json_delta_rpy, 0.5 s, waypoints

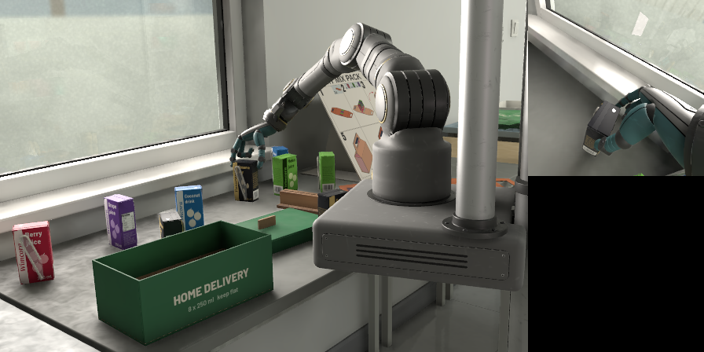R 529 -320 89, 3 42 -91, 100 -8 0, 43, tips 13 1 104, 13 77 105, 5 37 62. Base. Camera -143 1045 408, 41 -89 -23, -91 -41 -4

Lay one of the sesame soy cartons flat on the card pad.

{"arm": {"position": {"x": 0.0, "y": 0.3, "z": -4.3}, "rotation": {"roll": -0.1, "pitch": 0.0, "yaw": 0.0}, "grip": 0.41, "thumb": {"thumb_x": 0.2, "thumb_y": 6.4, "thumb_z": 0.0}, "index": {"index_x": 0.0, "index_y": -9.2, "index_z": 0.0}, "middle": {"middle_x": 0.5, "middle_y": -0.7, "middle_z": 0.6}}, "base": {"forward": -0.1, "left": 0.1, "turn_left": 0.0}}
